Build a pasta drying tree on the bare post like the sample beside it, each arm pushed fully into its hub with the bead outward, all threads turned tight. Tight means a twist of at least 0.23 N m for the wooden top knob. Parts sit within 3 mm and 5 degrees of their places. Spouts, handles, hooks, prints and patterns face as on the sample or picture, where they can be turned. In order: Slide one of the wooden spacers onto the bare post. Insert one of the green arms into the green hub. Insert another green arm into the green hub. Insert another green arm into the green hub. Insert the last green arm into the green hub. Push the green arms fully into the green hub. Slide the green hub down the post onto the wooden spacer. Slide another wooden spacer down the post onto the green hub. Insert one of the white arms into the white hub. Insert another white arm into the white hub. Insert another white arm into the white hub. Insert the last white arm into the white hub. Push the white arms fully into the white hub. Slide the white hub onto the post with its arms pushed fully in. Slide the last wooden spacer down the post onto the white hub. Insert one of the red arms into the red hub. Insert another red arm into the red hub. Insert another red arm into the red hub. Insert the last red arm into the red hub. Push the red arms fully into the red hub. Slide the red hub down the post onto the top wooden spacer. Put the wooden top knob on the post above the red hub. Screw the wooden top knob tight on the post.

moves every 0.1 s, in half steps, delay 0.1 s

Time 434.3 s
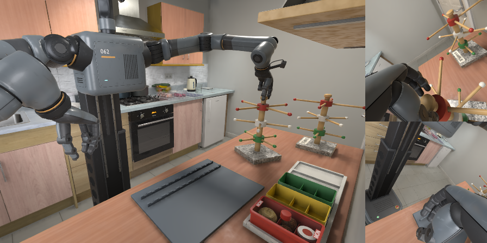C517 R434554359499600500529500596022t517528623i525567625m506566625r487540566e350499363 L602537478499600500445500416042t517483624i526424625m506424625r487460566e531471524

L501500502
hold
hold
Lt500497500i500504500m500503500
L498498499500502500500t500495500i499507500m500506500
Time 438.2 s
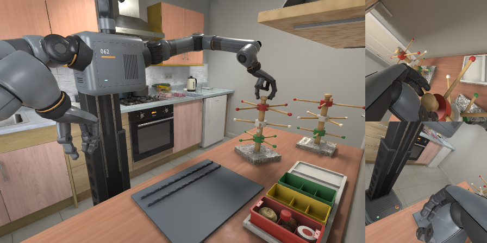C517 R434554360499600500528500596022t517528623i525567625m506566625r487540566e350499363 L601537478500600500400500490042t516483623i526424624m506424625r487460565e521469544

L502502499502420501500r500500501
L502502499502416501500r500500501e534506430
L500500500502420499500
L500500500502430499500
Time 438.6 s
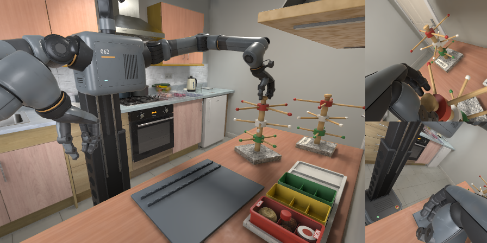C517 R434554360499600500528500596022t517528623i525567625m506566625r487540566e350499363 L602537478500600500427500431043t516483623i526423624m506424625r487460566e529470530

L500500500501452502500
L500500500501470502500
L499500502
L499500502500496500500
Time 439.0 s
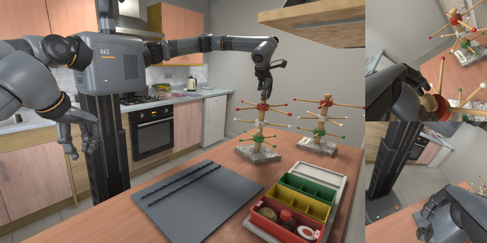C517 R434554360499600500529500596022t517528623i525567625m506566625r487540566e350499363 L601537478499600501447500415043t516483623i526423624m506424625r487460567e531472523

hold
hold
Lt500497500i500502500m500503500
L499500498500502500500t500495500i500504500m500505500
Li500504500m500505500
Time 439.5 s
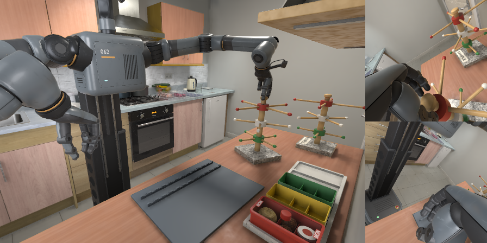C517 R434554360499600500528500596022t517528623i525567625m506566625r487540566e350499363 L601537478500600500448500415042t516483624i526424624m506425625r487460567e531472523

Lt500496500i500504500m500505500
Lt500496500i500504500m500505500
Lt500496500i500504500m500505500
L498500501500504500500t500496500i500504500m500501500
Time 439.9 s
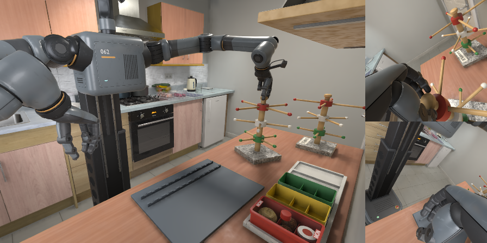C517 R434554360499600500528500596022t517528623i525567625m506566625r487540566e350499363 L601537478500600500447500415031t516477624i526429624m506431625r487460567e531472523

L498500501500516500500t500501500i500504500
L498500501500534500500t500499500i500499500m500502499
L498500501500560500500t501491498i500503499m500506498r500500499
L498500499500582500500t502481495i499507498m500510496r500500497
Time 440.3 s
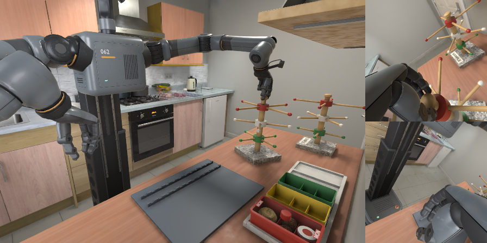C517 R434554360499600500528500596022t517528623i525567625m506566625r487540566e350499363 L601537478499600501432500427028t517476624i526431625m506432625r487460567e529471530

L498498499498588501500t502479494i499509498m500511496
L498498499498584501500t502478494i499510498m500512496r500500497
L499498498498576501500t502478493r500500497
L499498498498568501500i499510497r500500497
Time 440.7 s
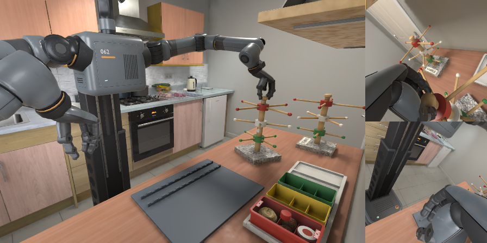C517 R434554360499600500528500596022t517528623i525567625m506566625r487540566e350499363 L601537478499600501402500481025t517474623i525432624m506433625r487460563e522469543

L498498499500560500500r500500497
L499498498499554498500
L499498498498548501500r500499497
L499498498498544501500
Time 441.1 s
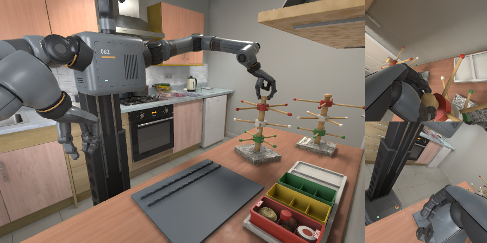C517 R434554360499600500528500596022t517528623i525567625m506566625r487540566e350499363 L601538478500600502402500520025t517474623i525432624m506433625r487460560e519469547

L499498498500532500500
L499498498500520500500r500499499
L499498498500510500500
hold
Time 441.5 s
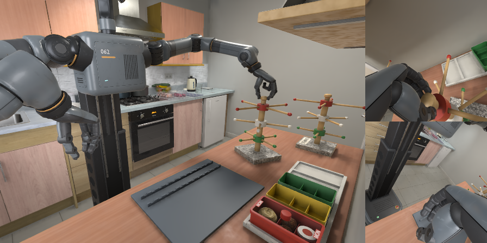C517 R434554360499600500528500596022t517528623i525567625m506566625r487540566e350499363 L601538478500600501410499543025t517474623i525433624m506433625r487458557e518469549

hold
L499498498500498500500t501483495i499507498m500509497r500499499
Lt500494499i500502500m500503499r500499500
L499498498500496500500t500501500i500499500m500499500r500501500
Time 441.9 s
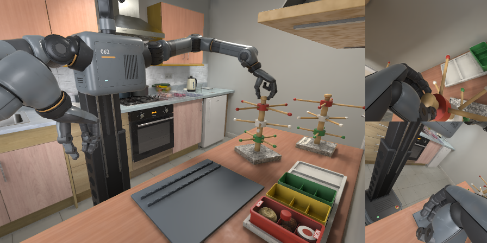C517 R434554360499600500528500596022t517528623i525567625m506566625r487540566e350499363 L601538478500600501410499544025t517474623i525432624m506433625r486457557e518469549

L499498498500492500500t500501500i500499500r500501501
L499500496500482500500t500501500i500498500m500498500
L498500499500474500500t500501500i500497500m500498500
L498500499500464500500t500505500i501494500m500494500r500500501
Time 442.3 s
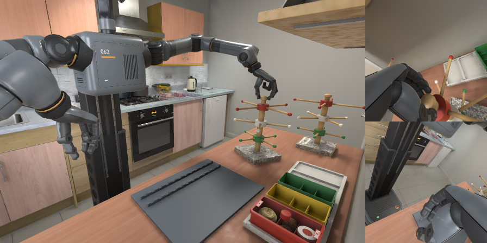C517 R434554360499600500529500596022t517528623i525567625m506566625r487540566e350499363 L601537478500600501406500535030t517477624i526431624m506430625r487458557e518469549

L500500500502454499500t500506500i501494500m500492499r500501505
L502500499502448499500m500495499r500501505
L502500501500442500500m500498500r500501506
L501502502500434500500r500501505
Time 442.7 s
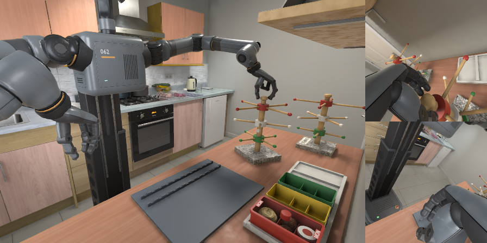C517 R434554360499600500529500596022t517528623i525567625m506566625r487540566e350499363 L601537478500600501400500501042t517482624i526424624m506423624r487459562e520469546

L502500499502426499500
L502500499502416499500e534508438
L502500499502412499500
L500502500502416501500
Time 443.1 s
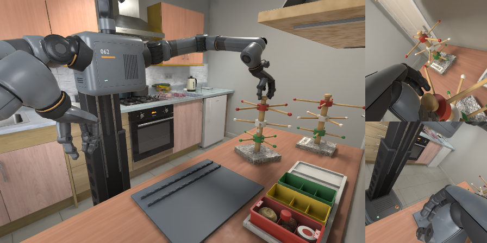C517 R434554360499600500528500596022t517528623i525567625m506566625r487540566e350499363 L601537478500600501420501440042t517483624i526424624m506423625r487460566e528471532

L500502500501428502500
L501502502500448500500
L501500502502468499500
L499500502502486499500
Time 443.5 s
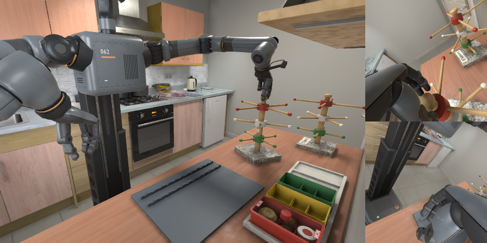C517 R434554360499600500529500596022t517528623i525567625m506566625r487540566e350499363 L601537478500600501451501413042t517483624i526424624m506423625r487460566e532474522

L498500501500496500500
hold
hold
Lt500497500i500502500m500503500
L500498500500502500500t500495500i500504500m500505500
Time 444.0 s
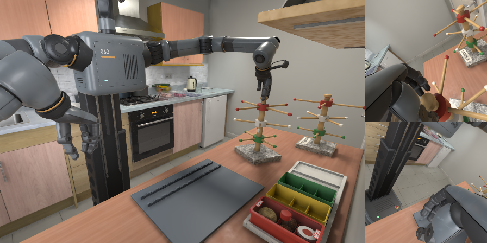C517 R434554360499600500528500596022t517528623i525567625m506566625r487540566e350499363 L601537478500600501453501412042t517483624i526424624m506424625r487460566e532474522

L501498502t500495500m500505500
Lt500495500i500504500m500505500
Lt500496500i500504500m500505500
L500498500t500496500i500504500m500505500
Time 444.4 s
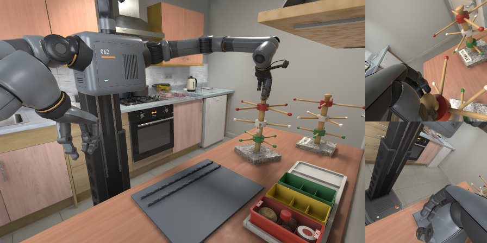C517 R434554360499600500528500596022t517528623i525567625m506566625r487540566e350499363 L601537478500600501452501412031t517477624i526429624m506430625r487460566e532474522

L500498500500504500500t500501500i500504500m500505500
L500500500500518500500i500504501m500500499
L500500500500536500500t500499499i500499500m500502499
L499500498500562500500t501489498i500503499m500505498r500500499
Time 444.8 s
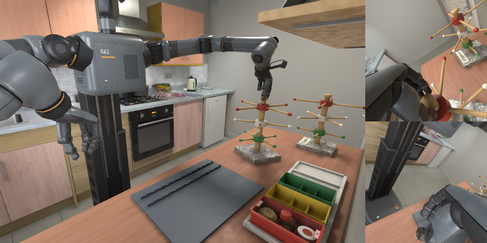C517 R434554360499600500528500596022t517528623i525567625m506566625r487540566e350499363 L602537478500600501441501420029t517478624i525432625m506432624r487460566e531473525

L498500499498584501500t501482496i500506498m500509498r500500497
L496500499498592501500t501486497i500505499m500507498
L496500501500588500500t501484496i500505498m500508497r500500497
L498500501501580502500t501483495i499507498m500510496r500500497
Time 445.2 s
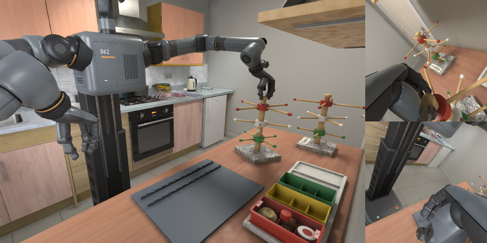C517 R434554360499600500528500596022t517528623i525567625m506566625r487540566e350499363 L601537478500600502407501464025t518474623i525433624m506433625r487460564e526471537

L498500501499572502500t501480494i499508498m500511496r500500497
L498498501498564501500t501478494i499509498m500512496r500500497
L498498501498558501500t501477493r500500497
L500500500498550501500i499510497
